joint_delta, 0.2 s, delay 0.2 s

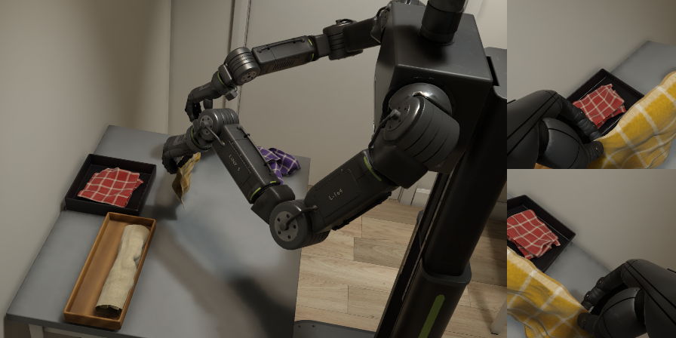R joints 28 50 -47 104 29 -60 51, 527 -247 151, 0 7 -100, 100 -5 0, 0, tips 14 36 102, 18 47 105, 3 48 104, -11 44 102, -23 45 92. L joints 28 1 -44 87 3 -73 43, 532 -57 152, -2 -15 -99, -99 12 0, 0, tips 14 -40 102, 17 -50 105, 4 -47 104, -10 -43 102, -23 -45 92. Torso joints 851. Base. Camera 286 1093 1111, 5 -78 -63, -98 -15 11

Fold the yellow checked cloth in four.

R503504503507507492498500t501514493i499490496m501497498r500501500l500500500 L503499503509502488497500t502489495i500511496m500504498r500500500l500500500 T493
